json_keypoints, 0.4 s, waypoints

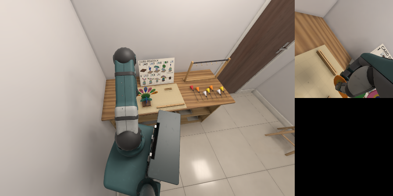R 204 -479 910, -10 -15 -98, 45 -89 9, 0, tips 16 39 124, 21 53 125, 4 52 126. Base. Head -78 54. Camera -45 102 1718, 12 -57 -81, -98 -21 0
{"arm": {"points": [216.3, -460.7, 1028.2, 199.4, -469.9, 909.3, 208.4, -487.7, 911.1], "thumb": [15.9, 39.5, 124.0], "index": [21.1, 53.4, 125.5], "middle": [4.1, 52.1, 125.9]}, "base": [0.0, 0.0, 0.000], "head": [-1.358, 0.950]}

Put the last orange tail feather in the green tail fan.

{"arm": {"points": [216.2, -460.8, 1028.0, 194.2, -459.2, 908.0, 214.0, -498.3, 912.0], "thumb": [14.9, 21.9, 124.1], "index": [21.3, 69.8, 125.5], "middle": [5.1, 67.4, 125.0]}}
